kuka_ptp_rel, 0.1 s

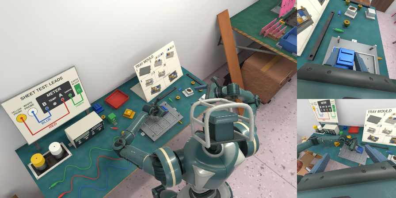R joints 74 48 -27 138 -91 84 34, 356 -96 372, 52 66 -54, 78 -63 -1, 110. L joints 57 28 -68 88 -103 44 -21, 543 -23 49, 29 -72 -63, -93 -38 0, 47. Torso joints 399. Base. Camera -323 498 1362, 58 -27 -77, -37 -93 4

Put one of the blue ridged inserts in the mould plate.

R: PTP_REL {A1 0.05, A2 -0.01, A3 0.01, A4 0.04, A5 0.02, A6 0.02, A7 0.06}
L: PTP_REL {A1 0.16, A2 0.10, A3 0.07, A4 0.26, A5 -0.03, A6 0.18, A7 0.25}
L: GRIP(36.5)
